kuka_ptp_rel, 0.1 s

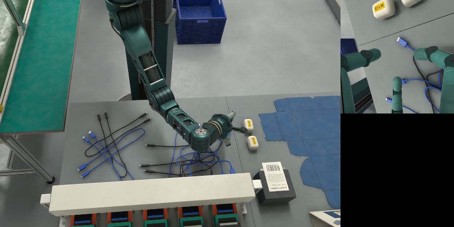R joints -52 45 69 78 -110 110, 236 484 93, -49 21 -85, 78 -34 -53, 64, tips 0 -40 147, 35 20 147, -35 20 147. Torso joints 540. Base. Camera 836 427 1086, -50 -15 -85, -35 94 4

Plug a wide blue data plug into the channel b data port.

PTP_REL {A1 0.33, A2 0.36, A3 -1.11, A4 0.07, A5 -0.10, A6 -0.68}
GRIP(64.3)
SET_base({forward -0.8, left 0.0, turn_left 0.01})
